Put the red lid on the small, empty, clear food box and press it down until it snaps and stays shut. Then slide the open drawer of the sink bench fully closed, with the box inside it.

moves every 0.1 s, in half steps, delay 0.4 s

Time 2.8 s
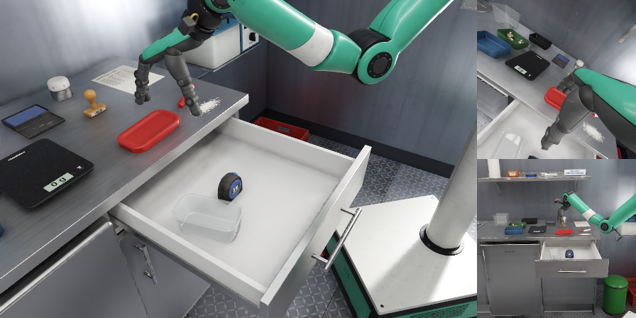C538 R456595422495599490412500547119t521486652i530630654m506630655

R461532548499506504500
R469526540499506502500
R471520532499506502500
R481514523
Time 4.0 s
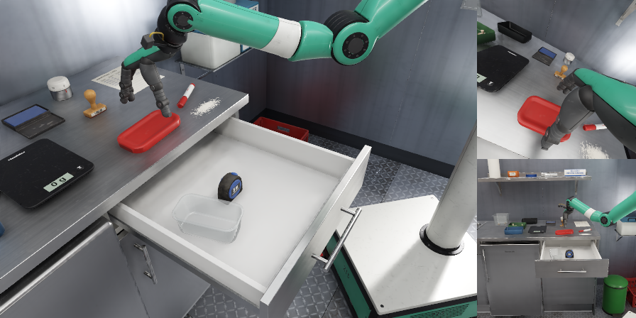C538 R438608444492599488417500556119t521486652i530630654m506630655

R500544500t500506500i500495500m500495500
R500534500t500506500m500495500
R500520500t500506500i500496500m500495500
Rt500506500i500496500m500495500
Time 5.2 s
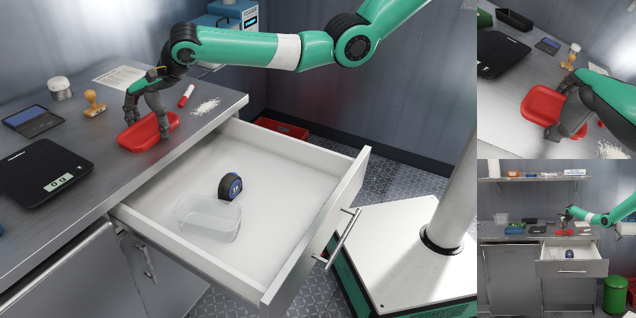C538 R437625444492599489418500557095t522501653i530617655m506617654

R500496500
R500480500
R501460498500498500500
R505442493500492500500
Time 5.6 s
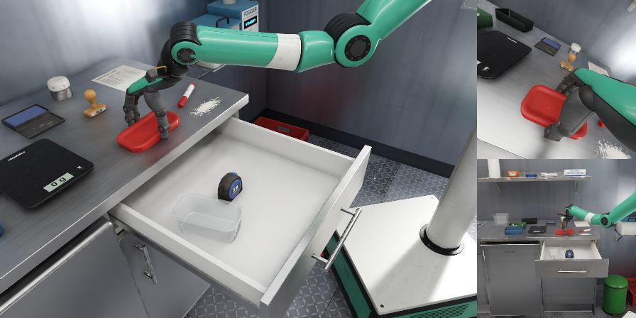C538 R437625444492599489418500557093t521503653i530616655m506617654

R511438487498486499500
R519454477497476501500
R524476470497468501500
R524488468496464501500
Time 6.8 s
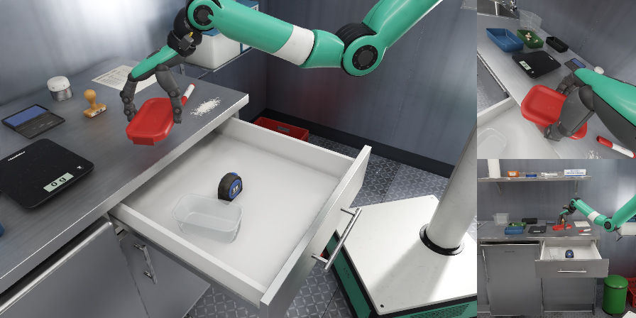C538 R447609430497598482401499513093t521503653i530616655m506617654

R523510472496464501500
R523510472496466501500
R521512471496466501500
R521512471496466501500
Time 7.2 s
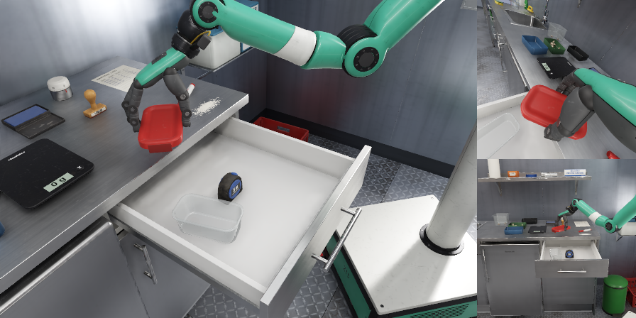C538 R452610423501598480401498485093t521503653i530616655m506617654

R523510472497466501500
R524508470497466501500
R522510470496464501500
R521510471496464501500
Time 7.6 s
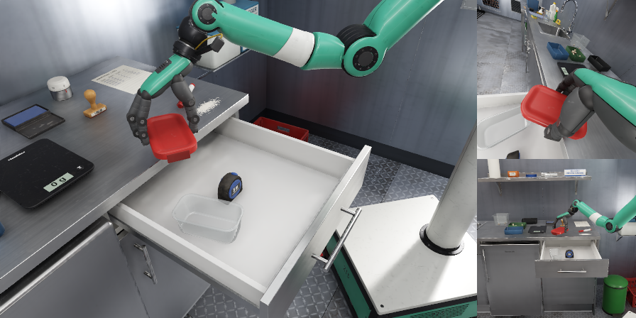C538 R458612417506597478409496459093t521503653i530616655m506617654

R521510471496466501500
R522510470496466501500
R522510470496466501500
R524514470498466499500
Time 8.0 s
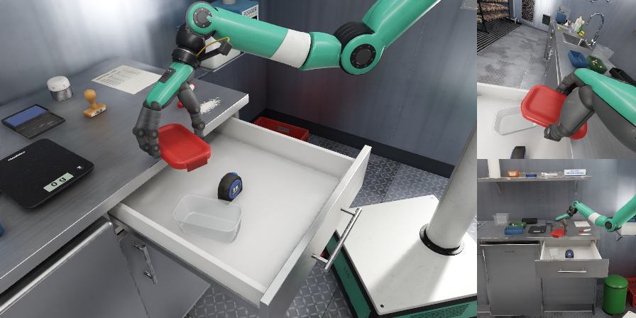C538 R463614410510597478423494436093t521503653i530616655m506617654

R524520470498468499500
R522534468497472501500
R524550468497478501500
R524554470498482499500
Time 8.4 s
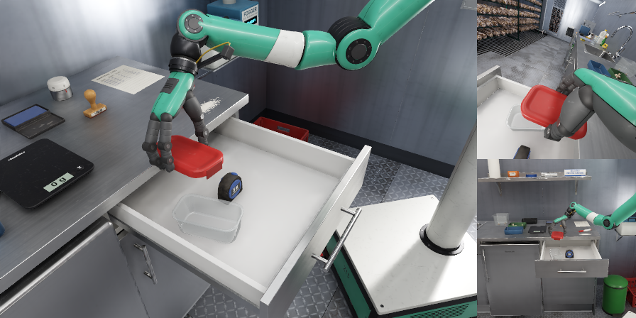C538 R468617404515597479442492419093t521503653i530616655m506617654

R519548477498486499500t502514501
R514538480497490501500
R512530483499492502500
R507518492500496500500
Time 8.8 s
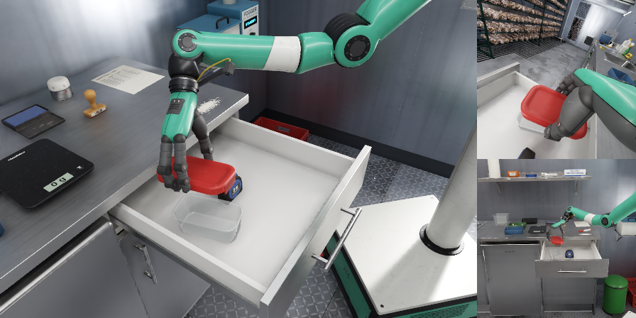C538 R473626397519596481460490409093t521503653i530616655m506617654

hold
Rt500513500
hold
hold
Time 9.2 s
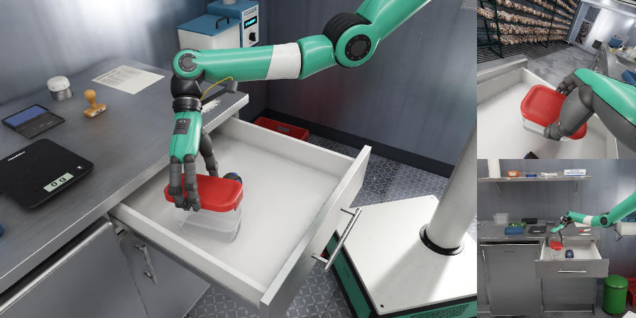C538 R476634393520596482467489406092t523503654i530616655m506617654

R500518500
R502536501
R502540501499498502500
R500532500
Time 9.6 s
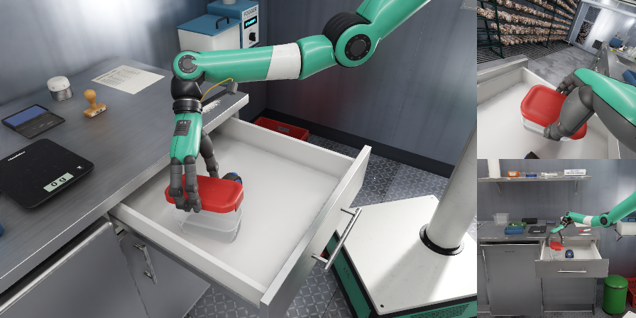C538 R476634393520596482467489406093t522503653i530616655m506617655

R500526500
R500522500
R501514496
R502506494
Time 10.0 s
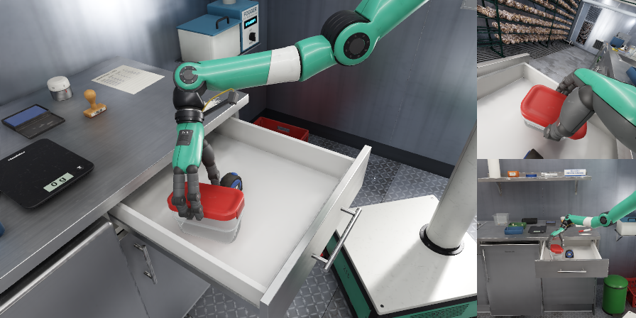C538 R477641393520596482468489406093t522503653i530616655m506617655

R505502493502500501500t499514501
R505502493
R503504492506500500500
R500506494510500502500
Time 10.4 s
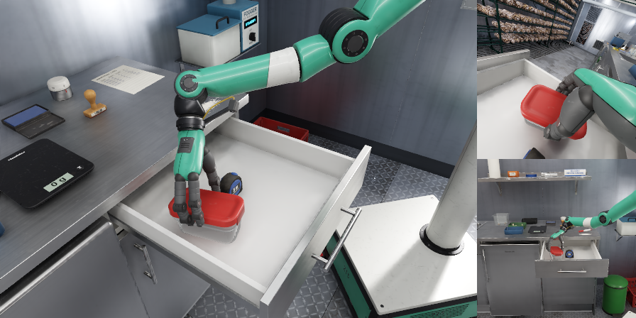C538 R477645392520596482468489406093t522503653i530616655m506617655

R500508494511500504500
R502510494512500502500
R501508496510500502500
R500504500506500500500
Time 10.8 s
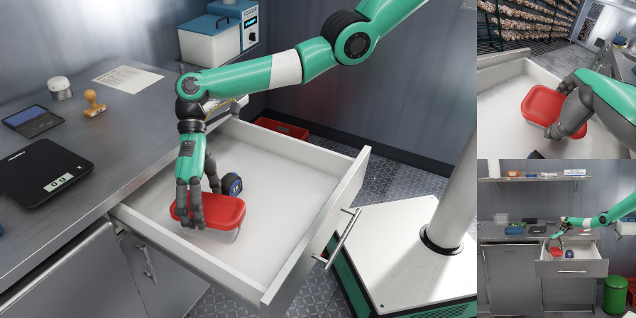C538 R477646391520597485468492406093t521503654i530616655m506617655

R500504500
hold
hold
hold
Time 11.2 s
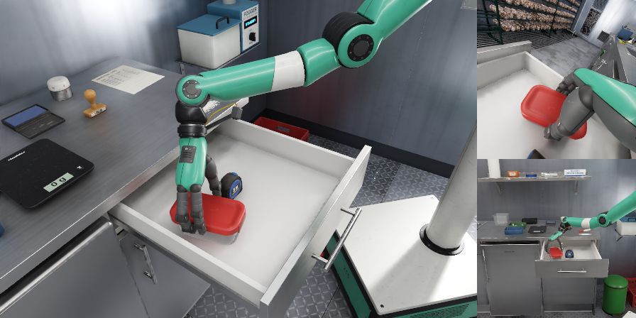C538 R478648390518598493468499405093t521503654i530616655m506617655

R502498501t500507500i500496500m500497500
Rt501500500i500499500m500499500
R500496500t500499500i500501500m500501500
Rt500499500i500502500m500502500
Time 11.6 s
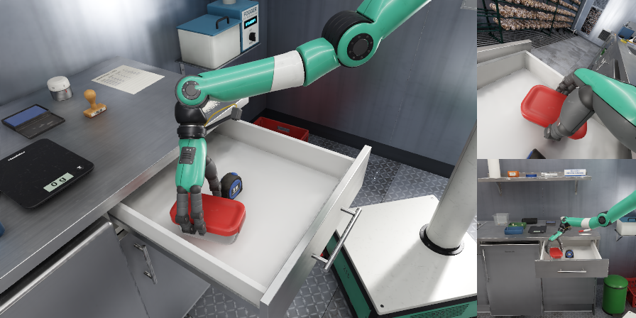C538 R478649390518598494468500405093t521503654i530616655m506617655

R500494500t500499500i500502500m500503500
R500490500t500498500i500503500m500503500
R500478500t500492500i500506500m500505500
R499466497497502503500
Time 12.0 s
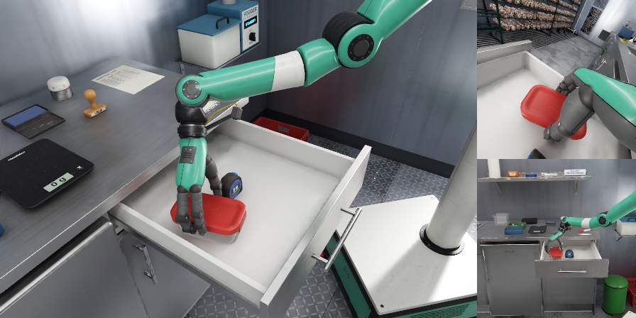C538 R478648390518598494468500405096t522501653i530617655m506617655

R495462490493506506500i500502500m500503500
R490466481488510510500t500498500
R484474473484512513500
R484484469482514515500
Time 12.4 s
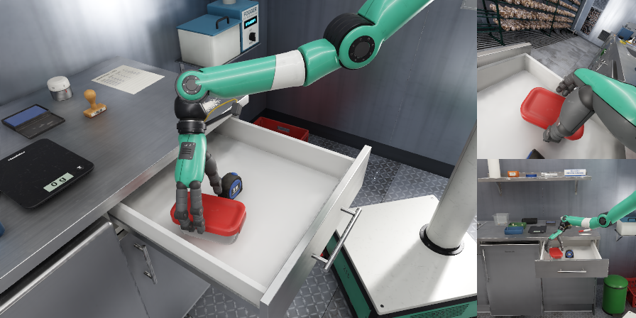C538 R478644390518598493468499405106t521496653i530623655m506622655

R482488468482514515500
R485488471484514515500
R487492476486512514500
R489500479487510512500
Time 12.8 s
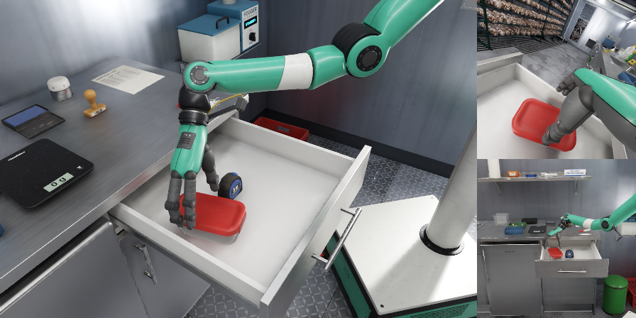C538 R474638385508598483461487409111t521492653i530623655m506624655

R494516487490508509500
R499528496493506506500
R500532500
R500532500
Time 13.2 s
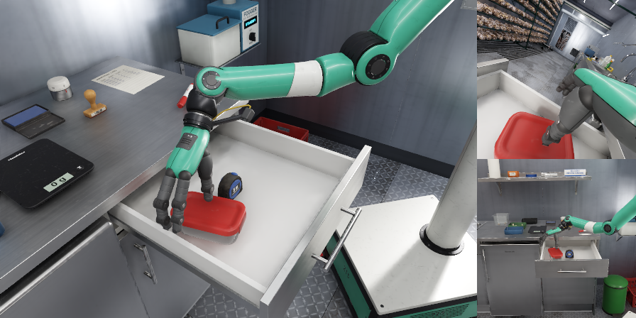C538 R471635379496596472455473415111t521492653i530623655m506624655

R502532501
R504540501
R506544500
R508548501t496502500
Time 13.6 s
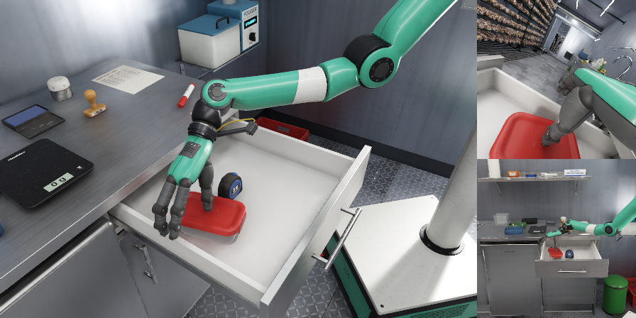C538 R470640377491594468453468418112t522491653i530623655m506624655

R510548502
Rt494502500
hold
Rt493502500
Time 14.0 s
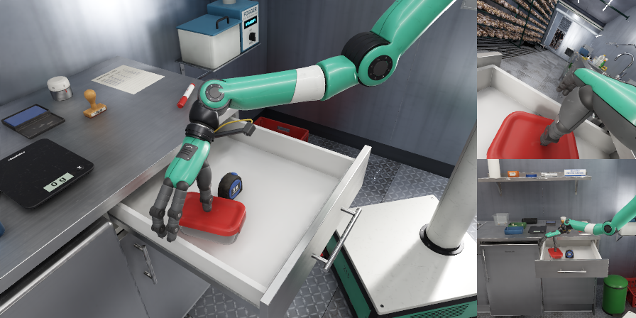C538 R469641377492596472451472417112t525491653i530623655m506624655

R513538500t492502500
R513502500t491502499
R516462502486496508500
R531434496486506508500
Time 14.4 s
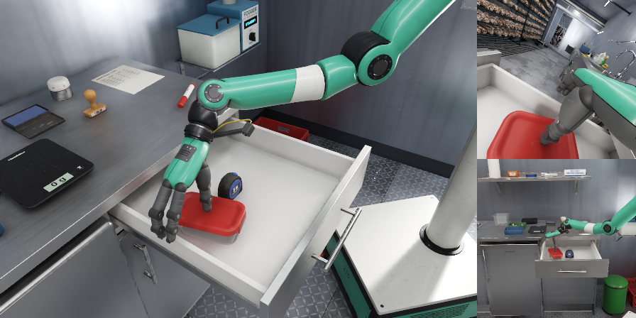C538 R468641378493596474450474417112t525491653i530623655m506624655

R556434493492518504500t503498500
R581456489499526504500t505498501
R598470487501530503500
R607482486499534502500
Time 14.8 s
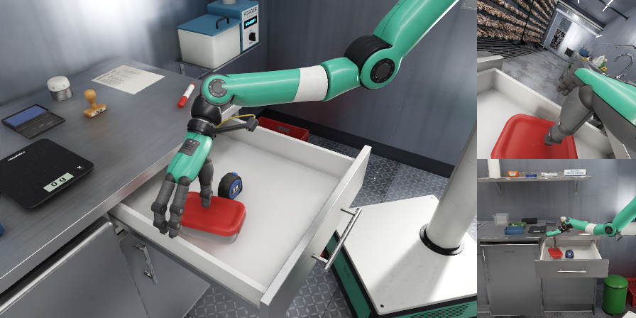C538 R471636378491595471451470418109t517494653i530623655m506624655

R609488487499534502500
R612492485502534501500
R612494485502534501500
R609496487502534501500
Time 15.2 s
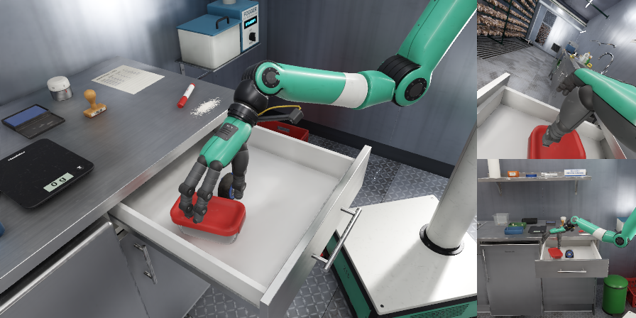C538 R489627375483595472436468430112t521491653i530623655m506624655

R609496487504532501500
R609500487504530501500
R609504487502528501500
R607506486502528501500
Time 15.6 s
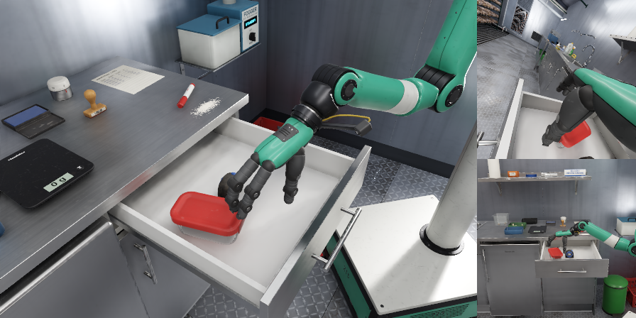C538 R516625372475595479419468451111t521492653i530623655m506624655

R608506484502528501500
R608506484502528501500
R607506486503528499500
R607506486503528499500
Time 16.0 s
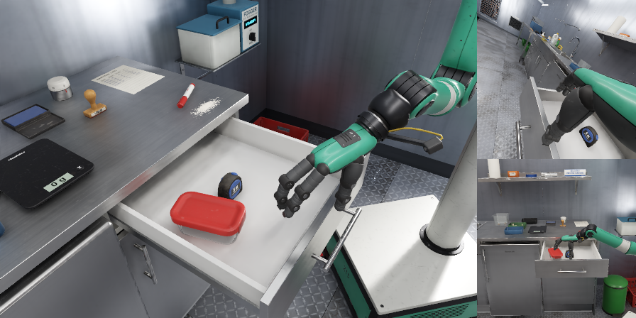C538 R540626369470594487410467470111t521492654i530623655m506624655

R605512485503528499500
R592530487503528499500
R574552489503528499500
R543578494503524497500
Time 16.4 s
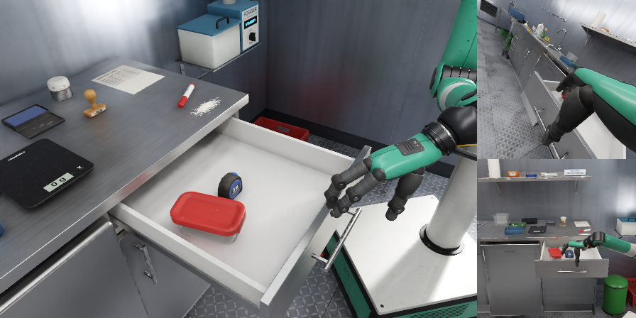C538 R561627366467594493407466487111t521492654i530623655m506624655

R511594498503518497500
R497594503503514499500
R492584505501512498500
R486572508501508498500
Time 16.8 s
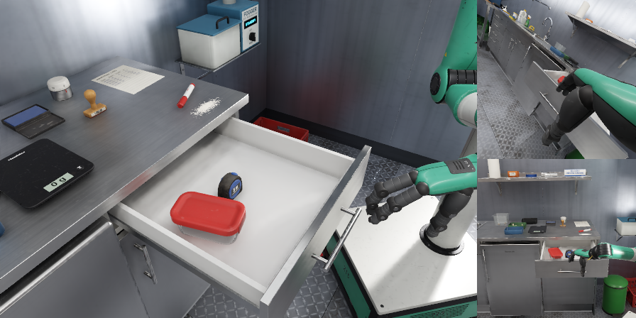C538 R579635364465594501407465506111t521492653i530623655m506624655

R486556510500504500500
R491530507
R497510503
hold
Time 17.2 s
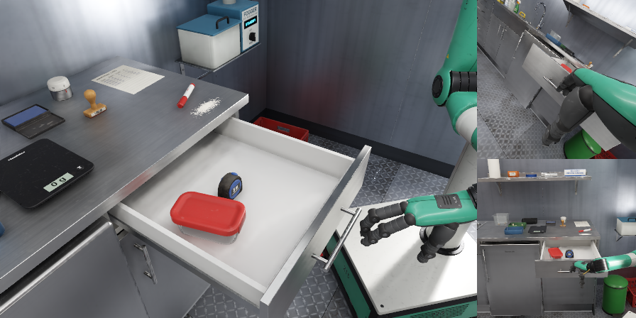C538 R578655365466594506407466516111t521492654i530623655m506624655

hold
R488498509
R475500516
R465500521500502500500
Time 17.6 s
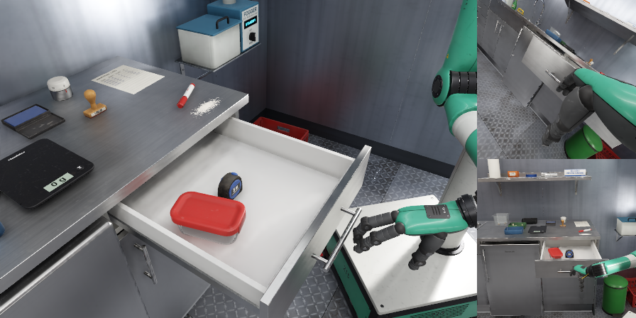C538 R576661366466594506408465517111t521492654i530623655m506624655

R457498525
R442500536500504500500m499505500
R430502547500504500500m499506500
R421502552500504500500m499508499
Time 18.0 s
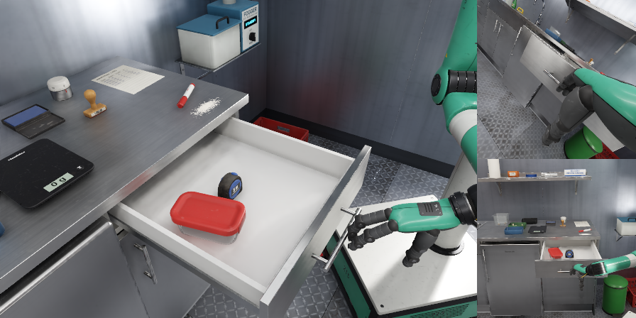C538 R573661369466594506408466517109t521492653i530623655m506621655

R419500553498506499500m499508499
R418500551500506500500m499507499
R418500551499506502500
R419500551499506502500
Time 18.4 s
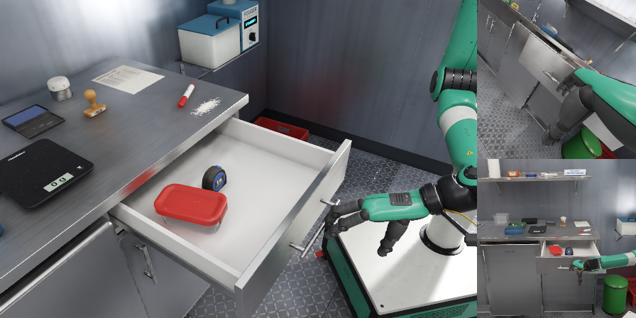C538 R560661377467594507408466519110t521492654i530623655m506621655

R419498551m500505500
R419498551501504503500
R419500551499506502500
R418500551499506502500
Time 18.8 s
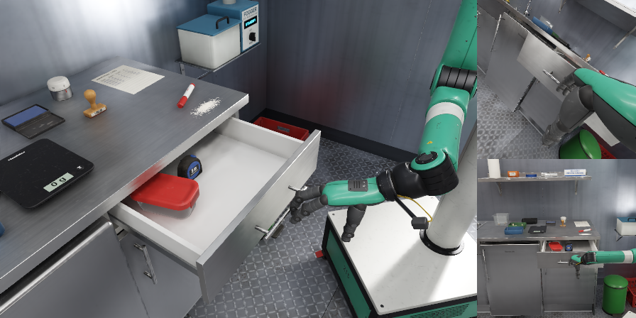C538 R542661388468594508409467523111t521492654i530623655m506624654

R418498551501506503500
R420500550501506503500m500504499
R420498550499504502500
R420498550500504500500m500503499
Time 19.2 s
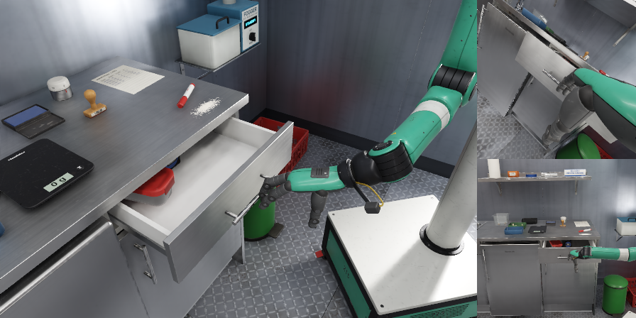C538 R524661400468594509409467526112t521492654i530623655m506625655

R422500550500504500500
R428500546
R437500543
R446498536m500502500
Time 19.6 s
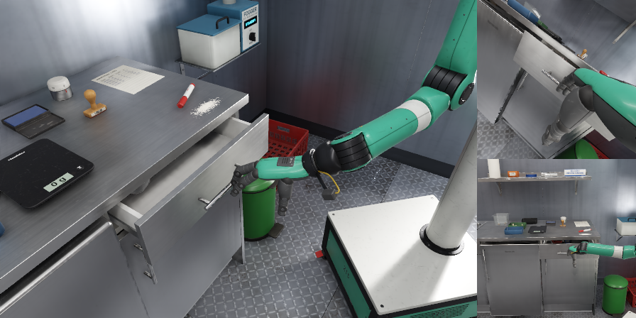C538 R504661413468594511411467530112t521492654i530623655m506625654

R452498532
R461500526m499501500
R468500523
R475500516
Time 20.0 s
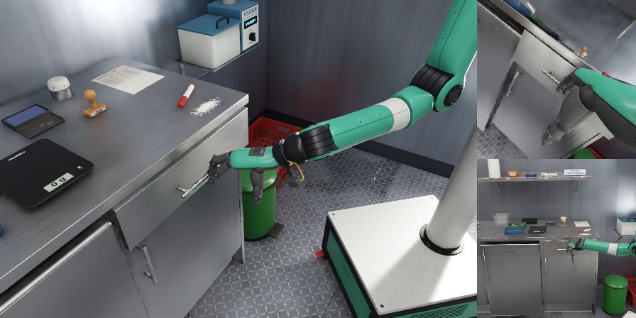C538 R491661421468594511411467531112t521492654i530623655m506626654

R483500511m500498501
R492498505
Rm501501500
hold
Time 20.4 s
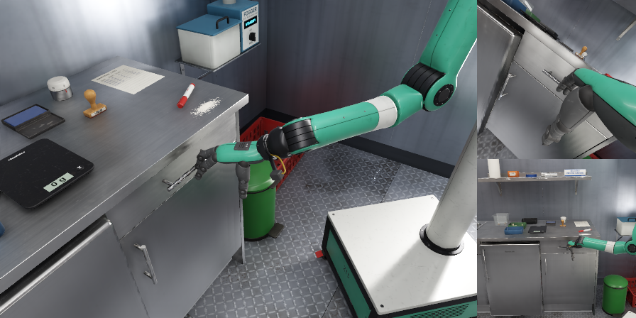C538 R483661427468594511411466531112t521492654i530623655m505627654

hold
R520502486t500494498i500505499m500510499
R540498472m500512499
R551486465i500505499m500507500
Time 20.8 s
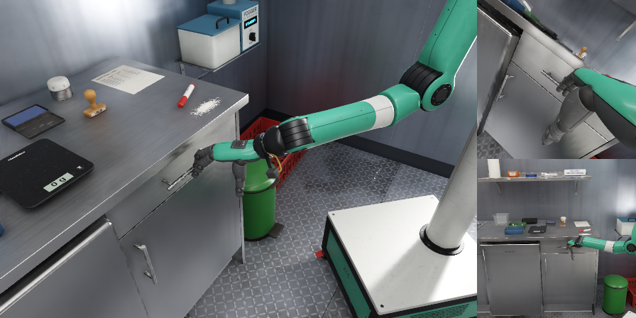C538 R481661428468594511411466530110t521492654i530623655m506622655

R554474464m500501501
R550468467m500498501
R542468473m500498500
R534472476
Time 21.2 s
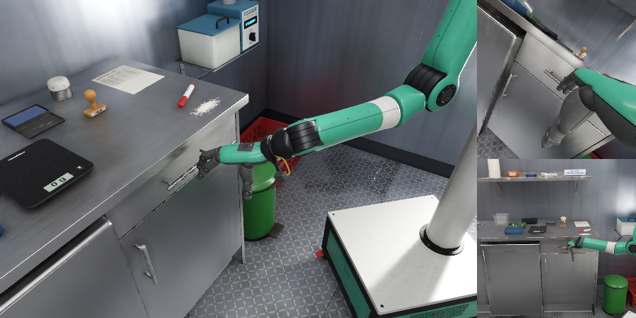C538 R487660424468594511411466531119t521487652i530628654m506632654

R528478481
R515486488
hold
R500500500
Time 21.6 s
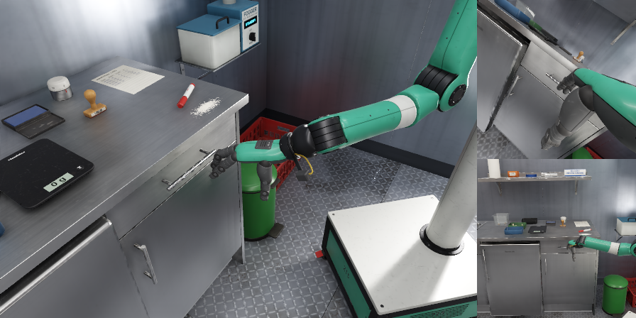C538 R497654417468594511411466531119t521486652i530630654m506630655

hold
hold
hold
hold
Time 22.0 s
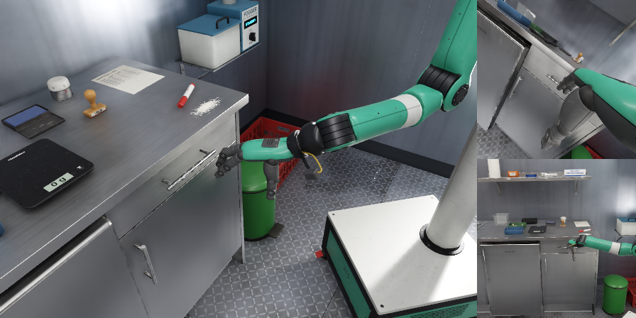C538 R500651415468594511411466531119t521486652i530630654m506630654

hold
hold
hold
hold
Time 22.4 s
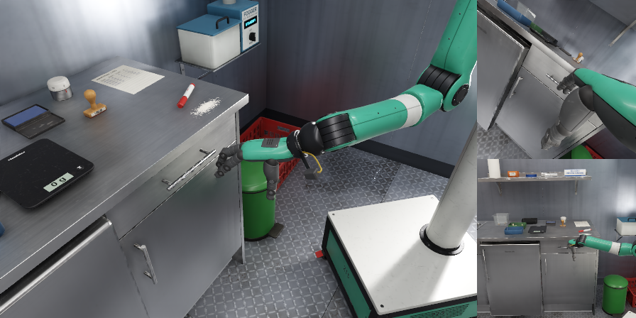C538 R500651415468594511411466531119t521486652i530630654m506630654

hold
hold
hold
hold
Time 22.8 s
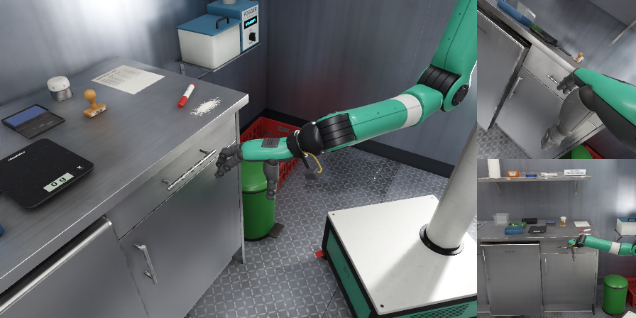C538 R500651415468594511411466531119t521486652i530630654m506630654

hold
hold
hold
hold
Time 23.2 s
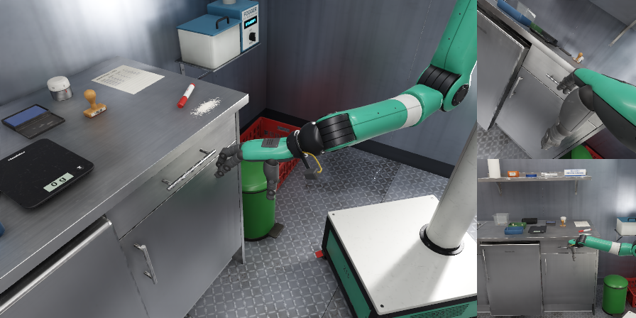C538 R500651415468594511411466531119t521486652i530630654m506630654

done
